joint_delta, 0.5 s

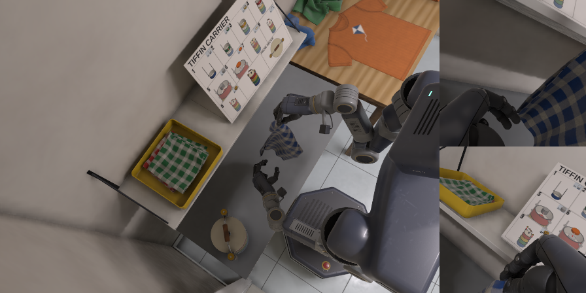R joints -44 15 25 137 0 -95 4, 404 -57 432, 25 24 -94, 92 23 31, 0, tips 15 43 126, 25 53 126, 8 53 126, -10 43 56, -22 42 51. L joints 6 -20 -2 95 75 -45 -23, 385 41 196, 10 -87 -49, -100 -8 -6, 36, tips 15 -21 124, 24 -72 125, 6 -72 125, -10 -40 66, -21 -39 59. Torso joints 794. Base. Camera 206 372 1484, 29 -21 -93, -82 -56 -13

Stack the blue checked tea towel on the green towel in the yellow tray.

R500500500501500500500500t503525490i496488495m497489494r500500500l501499501 L501542428508348610698494t501498500i500501500m500503500r500500501l500500499 B500500500
